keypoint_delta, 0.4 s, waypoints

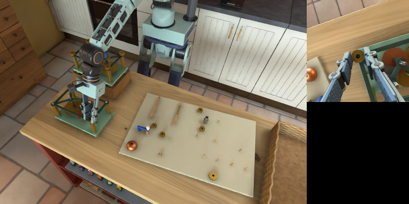R -262 740 523, -17 94 -30, -87 0 49, 26. Base. Camera 1703, 1 77 63, 100 -1 0

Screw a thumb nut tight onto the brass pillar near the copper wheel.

R522499469428500542495500565 B500500500
